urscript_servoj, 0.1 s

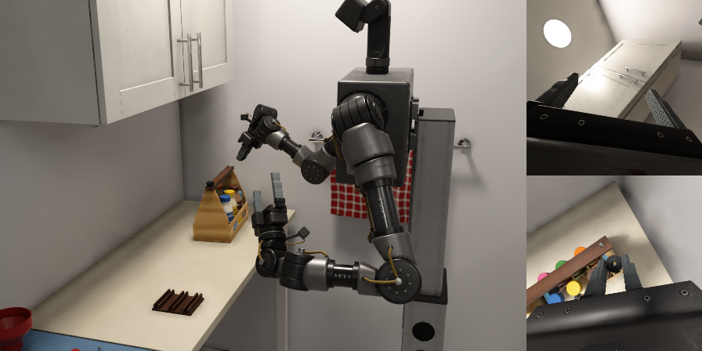R joints 30 17 7 97 49 -101 140, 607 -498 258, 52 -16 -84, -31 -95 0, 24. L joints -25 22 9 120 -31 64 111, 302 239 379, 26 -59 77, 56 -55 -62, 110. Torso joints 936. Base. Camera -85 1626 824, 26 -92 -28, -96 -27 -1
servoj([0.5288, 0.3033, 0.1234, 1.6983, 0.8525, -1.7567, 2.4460]) # right
rq_move(198) # right
servoj([-0.4412, 0.3787, 0.1591, 2.1008, -0.5483, 1.1118, 1.9387]) # left
rq_move(0) # left
set_torso([0.936])
set_base([0.000, 0.000, 0.0000])

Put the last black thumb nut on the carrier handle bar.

servoj([0.6354, 0.2239, 0.2299, 1.5754, 0.7877, -1.7159, 2.2772]) # right
rq_move(255) # right
servoj([-0.4418, 0.3785, 0.1587, 2.1021, -0.5484, 1.1112, 1.9380]) # left
set_base([0.000, 0.000, -0.0001])
